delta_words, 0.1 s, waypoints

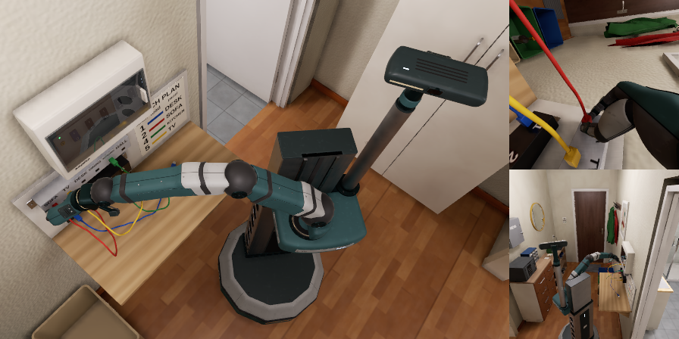R -474 1124 453, -52 71 48, -69 -1 -72, 3, tips 19 33 124, 17 57 125, 6 45 63. Base. Camera 1373, 9 87 48, 99 -11 0

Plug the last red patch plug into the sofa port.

R left 7 down 1 away 8 tipaway 0 close 3t501528488i504473486m500500501 B500500500
